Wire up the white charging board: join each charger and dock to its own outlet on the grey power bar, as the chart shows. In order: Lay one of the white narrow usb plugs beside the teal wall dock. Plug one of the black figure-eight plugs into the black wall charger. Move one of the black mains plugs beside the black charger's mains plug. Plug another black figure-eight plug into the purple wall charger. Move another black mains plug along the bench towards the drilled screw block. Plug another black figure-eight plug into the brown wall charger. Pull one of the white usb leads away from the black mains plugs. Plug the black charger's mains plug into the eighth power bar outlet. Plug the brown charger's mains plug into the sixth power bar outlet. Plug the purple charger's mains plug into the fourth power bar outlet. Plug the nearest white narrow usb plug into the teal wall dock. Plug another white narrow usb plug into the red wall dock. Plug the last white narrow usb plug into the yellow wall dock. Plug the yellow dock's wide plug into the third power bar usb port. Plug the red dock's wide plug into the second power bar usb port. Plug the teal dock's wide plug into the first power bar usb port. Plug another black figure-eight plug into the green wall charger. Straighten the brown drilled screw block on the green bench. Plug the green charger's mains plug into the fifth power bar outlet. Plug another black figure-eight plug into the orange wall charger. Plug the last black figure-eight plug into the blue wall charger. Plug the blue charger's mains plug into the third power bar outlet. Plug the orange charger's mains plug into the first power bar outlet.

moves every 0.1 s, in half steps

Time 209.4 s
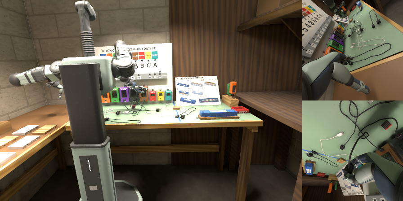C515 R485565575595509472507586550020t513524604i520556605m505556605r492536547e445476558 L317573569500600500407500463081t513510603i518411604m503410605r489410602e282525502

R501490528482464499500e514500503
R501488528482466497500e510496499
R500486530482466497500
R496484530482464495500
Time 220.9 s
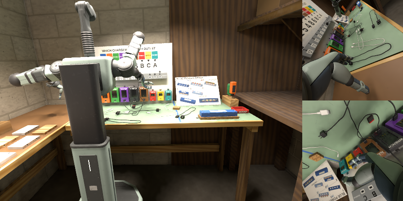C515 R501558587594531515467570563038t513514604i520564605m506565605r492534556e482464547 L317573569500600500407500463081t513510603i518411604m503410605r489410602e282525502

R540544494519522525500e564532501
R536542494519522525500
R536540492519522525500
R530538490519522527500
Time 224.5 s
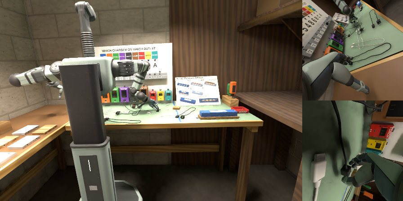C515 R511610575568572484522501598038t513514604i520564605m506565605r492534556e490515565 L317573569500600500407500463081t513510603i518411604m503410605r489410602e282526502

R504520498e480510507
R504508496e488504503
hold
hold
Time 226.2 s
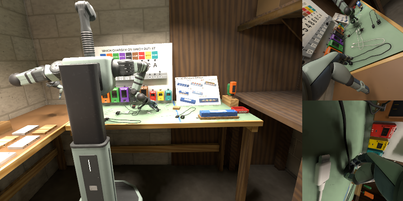C515 R512612575568572485522500598018t514525604i521556605m508556605r492534553e487516566 L317573569500600500407500463081t513510603i518411604m503410605r489410602e282525502

R504452500t504533483i496482493m496481491r500500498e498448500
R504422508500496500500t504530487i496486496m494484493r500500498e512424491
R507404514500492500500t505523491i497491497m495488495r500500498e531404476
R511396525502486500500t504515496i499494499m498492497r500500498e546390460
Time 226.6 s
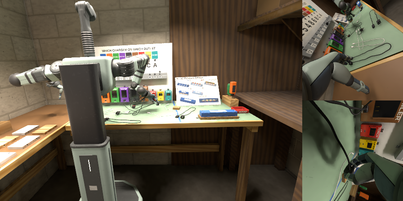C515 R512595578568572487518500598019t513524604i520556605m505556605r492534550e489502564 L317573569500600500407500463081t513510603i518411604m503410605r489410602e282525502

R514394533502482500500t503512497m500493498r500500498
R516398541500478500500t502511497i499494499r500501498
R514400547500474500500i499494498m500494498r500501498
R504404548500468500500t501513496
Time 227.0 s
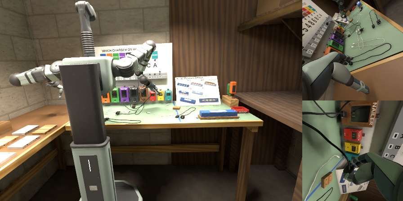C515 R515574587569573499502500600020t514523605i520556605m506555605r492535548e501480549 L317573569500600500407500463081t513510603i518411604m503410605r489410602e282525502

R492408542500464500500t501517495i499492498m499492497r500501499e568446390
R478412537500460500500t501523492i499489497m499489496
R467422530500460500500t502528488i498485495m499486494
R459430524500460500500t502528488
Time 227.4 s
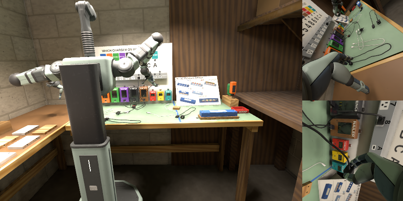C515 R509557595566573518474500597019t514524604i519556605m505555605r492536547e513471528 L317573569500600500407500463081t513510603i518411604m503410605r489410602e282525502

R453436520500460500500t502528488r499501500
R451440517500460500500
R447444515500460500500t501524491i499487496m500488495
R442448511500462502500t501521492i499488496m500489495
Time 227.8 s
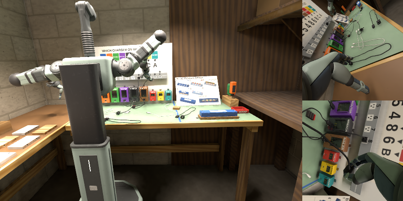C515 R498545600558573536448500585019t514524604i519556605m505555605r491536547e517469516 L317573569500600500407500463081t513510603i518411604m503410605r489410602e282525502

R440450509500462502500t500517495i500491498m500491497e513504475
R438456509500462502500t500516495m499492497
R438462511500460500500t500515495i500492498
R436468509500460500500t500515496
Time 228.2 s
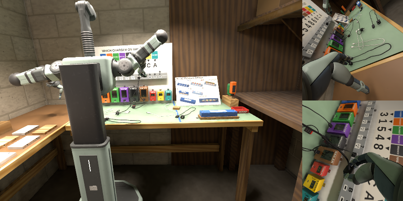C515 R484536603546573550426500567020t514523604i520556605m505555605r491536547e519469512 L317573569500600500407500463081t513510603i518411604m503410605r489410602e282525502

R434474509500462502500m500493497
R428482508498462502500t500517495m500492497
R424492508498460500500
R420504508500460500500
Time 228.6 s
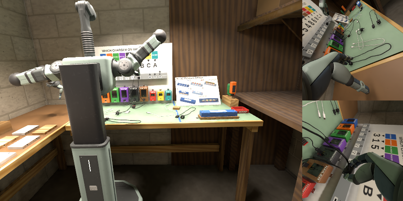C515 R469533605530574560410500544020t513523605i520556605m505555605r491536547e517468515 L317573569500600500407500463081t513510603i518411604m503410605r489410602e282525502

R418514508500462502500
R412526511500462502500
R411534517500462502500t501519494i498491498
R416536532500464502500t502521493i498490497m500490496
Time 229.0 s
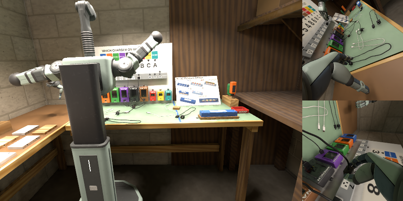C515 R450539609512574566402500519020t513523605i520556605m505555605r491536547e512469527 L317573569500600500407500463081t513510603i518411604m503410605r489410602e282525502

R428530548500468500500t502523492i498489497m500489496
R455520554500478500500t502524491
R479510551t502523492
R498502530500496502500
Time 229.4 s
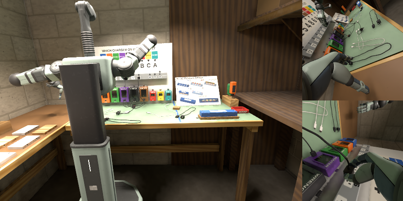C515 R441543620504574567400500506019t513523604i519556606m506555605r491536547e504472540 L317573569500600500407500463081t513510603i518411604m503410605r489410602e282525502

Rt501519494i499491497m499491496
Rt501515496i500493498m499492497
Rm499493497
hold
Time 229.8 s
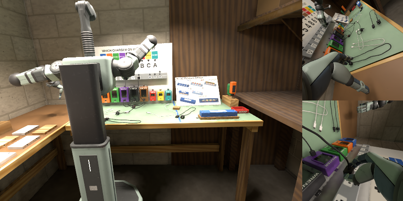C515 R441543620503574567400500505020t513523605i520555605m506555605r491536547e503472541 L317573569500600500407500463081t513510603i518411604m503410605r489410602e282525502

hold
R502498500
hold
hold
hold
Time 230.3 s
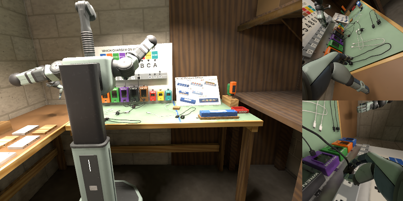C515 R441543621503574567400500505020t513523605i520555605m506555605r491536547e503472541 L317573569500600500407500463081t513510603i518411604m503410605r489410602e282525502

R502498504
R505498512498500500500
R505498516496500500500
R505498516496500500500
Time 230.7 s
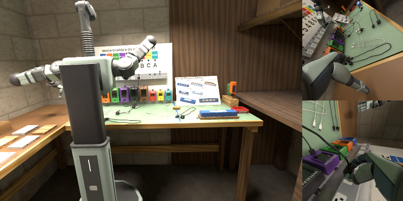C515 R441543624503576565400500505020t513523605i520555605m506555605r491536547e502472542 L317573569500600500407500463081t513510603i518411604m503410605r489410602e282525502

R505498512
R505500510
R502500506
R498500502
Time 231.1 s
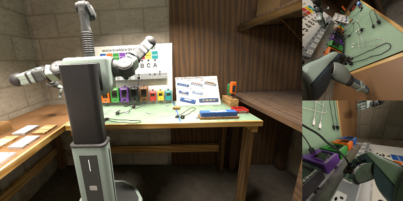C515 R441543625503576565400500505020t513523605i520555605m506555605r491536547e501473544 L317573569500600500407500463081t513510603i518411604m503410605r489410602e282525502

R498500502500500500500t502518494i498492497m499492497
R498502502t502516495i498493498m499493498
R502500506t502517495
R504496508t502519494i499491497m500492497
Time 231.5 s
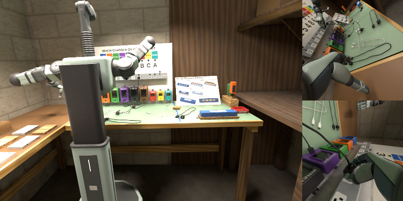C515 R441543627503576565400500505020t514523605i519556605m505555605r491536547e500473545 L317573569500600500407500463081t513510603i518411604m503410605r489410602e282525502

R506496504t501521493i499489497m500490497
Rt501523491i499487496m500489495
Rt501526490i499486496m499487495
Rt502527489
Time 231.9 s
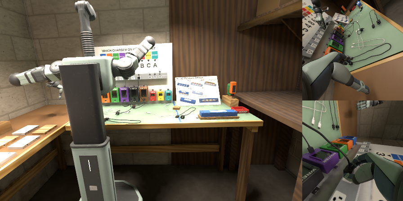C515 R441543627503576565400500505019t514524604i520556605m505555605r491536547e500473545 L317573569500600500407500463081t513510603i518411604m503410605r489410602e282525502

R504500502t501526490
R504500506t501525490
R507500510t501524491i498487496m500488495
R507500514t501522492i498488496
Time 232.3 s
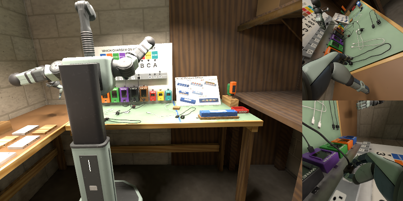C515 R441543628503576564400500504019t514524604i520556605m506556605r491536547e500474546 L317573569500600500407500463081t513510603i518411604m503410605r489410602e282525502

R507498514t501521493m500489496
R507498512t501520493i498489497m499490496
R506500508
Rt500520493
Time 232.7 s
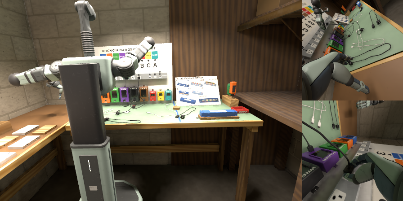C515 R441543629503576564400500504019t514524604i520556605m506556605r491536547e499474546 L317573569500600500407500463081t513510603i518411604m503410605r489410602e282525502

hold
Rt500515495i499491497m499492497
R504498504t500505499i500497499m500497499
R502498500t500499500i500501500m500501500
hold
R504498496i500501500m500501500
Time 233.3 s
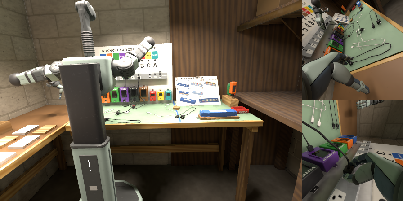C515 R441543629503576565400500505023t514522605i520558605m506557606r491536547e499474546 L317573569500600500407500463081t513510603i518411604m503410605r489410602e282525502

R503500484502500500500t500499500i500501500m500501500
R501502472504500500500t500497500i500503500m500503500
R500504464504502500500
R502504464504502500500
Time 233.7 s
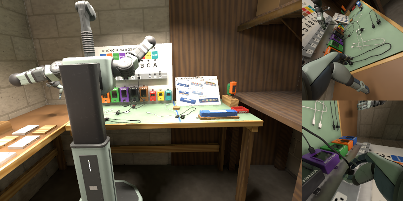C515 R441544625503575566400500505027t514520605i520560605m506560606r491536547e501473544 L317573569500600500407500463081t513510603i518411604m503410605r489410602e283525502

R503502478t499499500i500499500r500499503
R502502492i500499500r500499504
Rm499499500r500499504
Rt499500500r501499504
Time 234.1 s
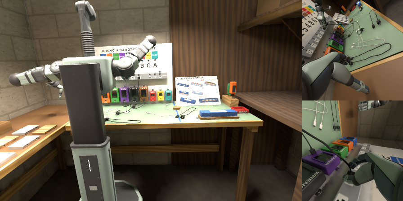C515 R441544623504574567400500506028t513519605i520560605m505560606r491535551e502472543 L317573569500600500407500463081t513510603i518411604m503410605r489410602e282525502

Rt499502500i500498500m500497500r501498505
Rt499505500i500494500m500495500
Rm500494500
Rt500505500i500494500m500494500
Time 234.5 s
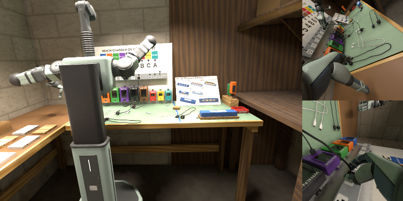C515 R441544622504574567400500506019t512523605i520554606m505555606r492533556e502472543 L317573569500600500407500463081t513510603i518411604m503410605r489410602e282525502

Rt500504500i500494500m500494500
Rt500504500i500494500m500494500
Rt500505500
R502498504t500505500
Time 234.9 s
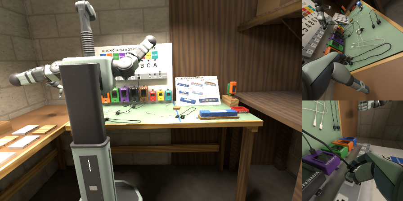C515 R441544623504574567400500506008t513528605i520548606m505549606r492533556e502472543 L317573569500600500407500463081t513510603i518411604m503410605r489410602e282525502

R502498508t500504499i500497499m500497499
R505500514t501509497i499494498m500494497r500500498
R507500520t500501500i501500500m500499500r500501500
R509498524i500502501m499501501
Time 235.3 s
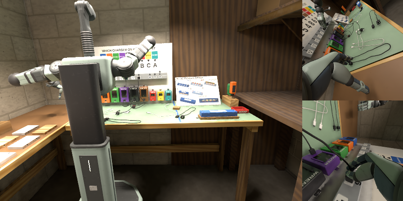C515 R441544624503575566400500505002t513531604i520545605m506547604r492534555e501473544 L317573568500600500407500463081t513510603i518411604m503410605r489410602e282525502

R509498528t500501500i500501500m499499500
R514500531t500506498i499497499m499497499r500500498
R518502533t500508497i499496498m499496499
R516500531t500506498
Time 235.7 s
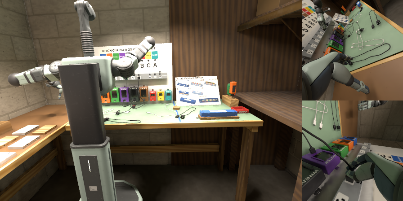C515 R441545625502575566400500504000t513533604i519544604m506547603r492534554e501474545 L317573568500600500407500463081t513510603i518411604m503410605r489410602e282525502

R511496527t500506498r500500498
Rt500509497i500498500m499494499r500500498
R513498527t500510496i500497499r500500498
Rr500500498
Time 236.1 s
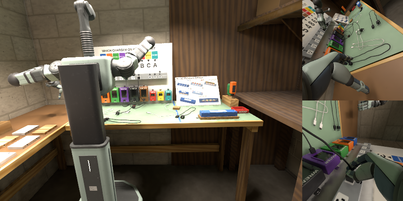C515 R441545625502575566400500504000t514534603i519543604m506548604r492534551e500474545 L317573568500600500407500463081t513510603i518411604m503410605r489410602e282525502

Rt500509497r500500498
Rt500507497i499499500m499494499r500500498
Rr500500498
R511498525t500506498i499500500m499495500
R507498512t499500499i501504500m499500500r500500501
R502498498t499489501i501514502m500509502r500500504
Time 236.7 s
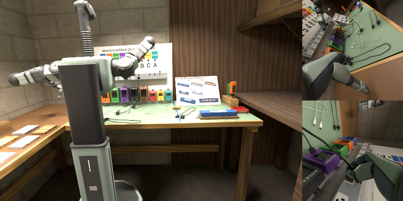C515 R441544625503575566400500504000t514533603i519544604m507548604r492534549e501474545 L317573568500600500407500463081t513510603i518411604m503410605r489410602e282525502

R502500496502502500500t498482501i502518501m499516501r500499505
R502496494t499482501i500517501m499517502r500500505
R499484484m499516501
R500474470m499508500
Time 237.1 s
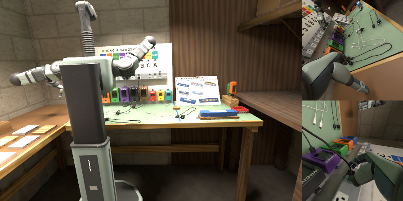C515 R441544625504574567400500505035t513516604i520563605m506564605r492534555e501472543 L317573570500600500407500463081t513510603i518411604m503410605r489410602e282525502

R510466459i500502500m500501500e522486467
R526466457m500498500
R542472462
R549482471
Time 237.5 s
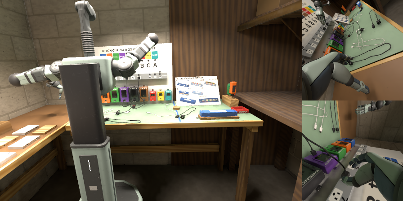C515 R445537617504574567400500505038t513514604i520565605m505565605r492534555e507470535 L317573569500600500407500463081t513510603i518411604m503410605r489410602e282525502

R533490484
hold
hold
hold
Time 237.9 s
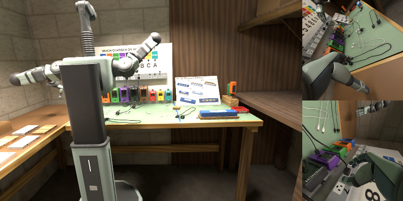C515 R449536615503574567400500505038t513514604i520565605m505565605r492534555e510470531 L317573569500600500407500463081t513510603i518411604m503410605r489410602e282525502

hold
hold
R504498494
R504498494
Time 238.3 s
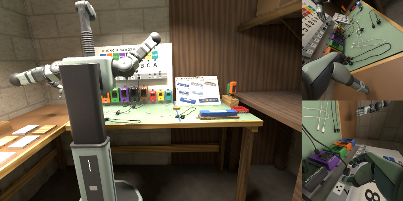C515 R449536615503574567400500505038t513514604i520565605m505565605r492534555e510469531 L317573569500600500407500463081t513510603i518411604m503410605r489410602e282525502

R504498496
hold
hold
R498498458498500502500
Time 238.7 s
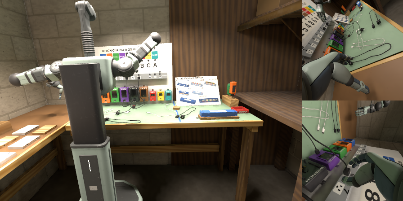C515 R449536614503574567400500505038t513514604i520565605m505565605r492534555e510469531 L317573569500600500407500463081t513510603i518411604m503410605r489410602e282525502

R494498420494502504500
R489512406485502511500
R484532421477504515500
R479550451469504518500
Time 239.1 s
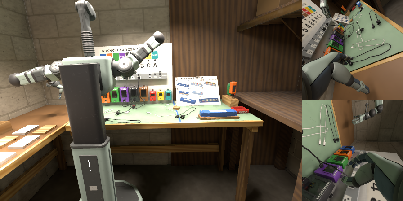C515 R446541597498582557401493508038t513514604i520565605m505565605r492534555e515470524 L317573569500600500407500463081t513510603i518411604m503410605r489410602e282525502

R479560477465504518500
R477570485463504516500
R477576481463504516500
R479582473463504514500e493544552
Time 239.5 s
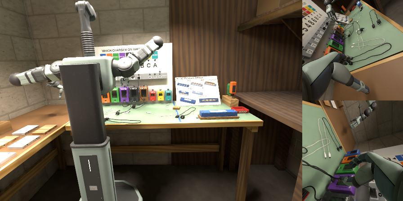C515 R441556593490594534402484514038t513514604i520565605m505565605r492534555e514475533 L317573569500600500407500463081t513510603i518411604m503410605r489410602e282525502

R480588467462504510500e491548555
R480594463462504508500
R480596461462504506500
R480594457462504504500
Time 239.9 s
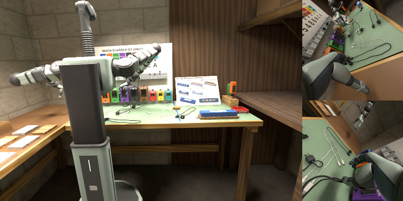C515 R436576584485599507404484521038t513514604i520565605m505565605r492534555e511486544 L317573569500600500407500463081t513510603i518411604m503410605r489410602e282525502

R480584457462506502500
R484570455462506500500
R487554451462504498500
R491542448462504496500
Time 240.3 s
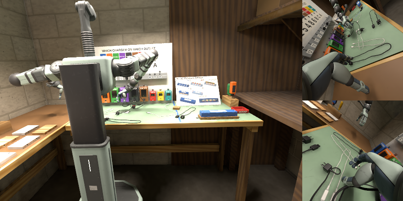C515 R433590574486597480404492528038t513514604i520565605m505565605r492534555e505494553 L317573569500600500407500463081t513510603i518411604m503410605r489410602e282525502

R493536450464504494500
R496546464474504495500
R497556478486502497500
R501540490
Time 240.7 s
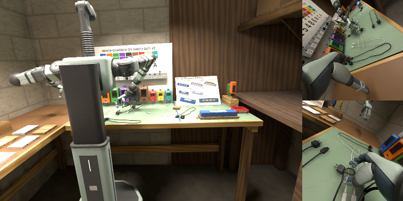C515 R431599568488593465405499531038t513514604i520565605m505565605r492534555e501501558 L317573569500600500407500463081t513510603i518411604m503410605r489410602e282525502

hold
R502500498500500500500
hold
hold
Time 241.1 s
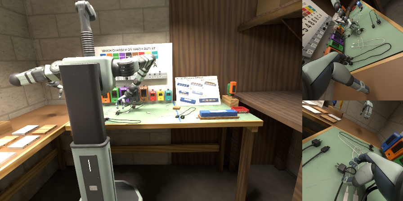C515 R431601567488593464405500531038t513514604i520565605m505565605r492534555e501502558 L317573569500600500407500463081t513510603i518411604m503410605r489410602e282525502

hold
hold
R502500500
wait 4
Li501500500r500507501
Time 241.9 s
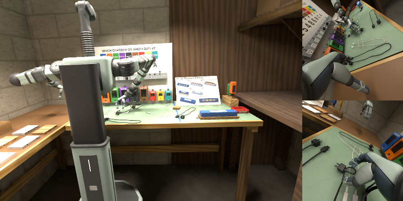C515 R431601568488593464405500531038t513514604i520565605m505565605r492534555e500502558 L317573569500600500407500463081t513510603i518411604m503410605r489410602e282525502

Lm501500500r500532497
Li502500500r501553476
Lm502500500r502547460
Lr502525458
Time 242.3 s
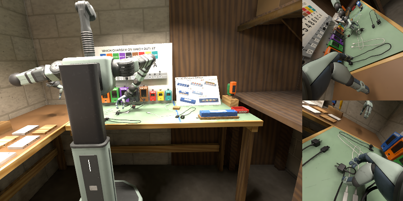C515 R431601568488593464405500531038t513514604i520565605m505565605r492534555e500502558 L317573569500600500407500463081t513510603i519411604m504410605r491453591e282525502

Lr501506475
Lr501499491
Lr500499496
R522492493504502500500 L514504499496504496500t500497501i500506501m500503500
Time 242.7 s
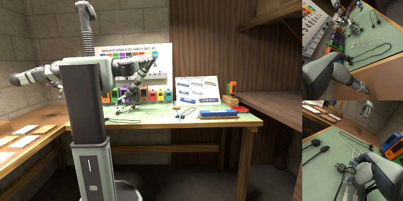C515 R431601568488593464405500531038t513514604i520565605m505565605r492534555e500502558 L317573569500600500407500463081t513511603i520411604m505411605r492466557e282525502

R555478485508504500500 L534516504489510491500t500493501i500510501m500507500
R587464480512506497500e571464436 L552526507483516487500t500490501i500512501m500510500
R605460479512506497500 L560530507479518487500t500489500i500511500m500511500
R611458480512506497500 L563532509477520489500t500489500i500510500m500511500
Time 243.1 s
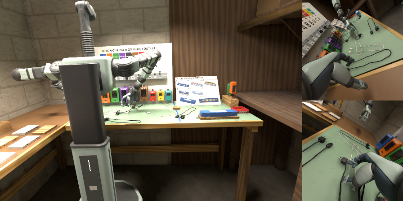C515 R447595565488595472406499535038t513514604i520565605m505565605r492534555e513496546 L326578570507599488404504472066t513501605i520424606m505420605r492466555e282516511

R609460484512504497500 L563532509475520489500t500489500i500511500m500511500
R607460486514504495500 L548526506480516491500t500489500i500504500m500511500
R607460486514506493500 L524514501t500495500i500505500m500505500
R607458486514508493500 L506502498t500496500m500505500
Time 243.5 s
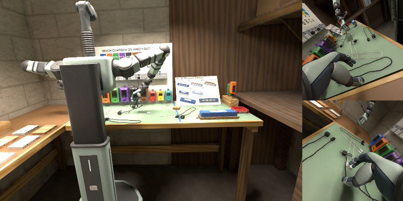C515 R466588563489597480407497538038t513514604i520565605m505565605r492534555e526489525 L336583572511596474402506482045t513490605i520432606m505432605r492466555e286506527

R607458486514508493500 Lt500497500m500502500
R607460486514506491500 Lt501483497i499508498m500509498r500500498
R610460490513508489500e483440447 Lt500499500i500501500m500501500r500501500
R608460492513508489500e463420476 Lt500502500r500500501
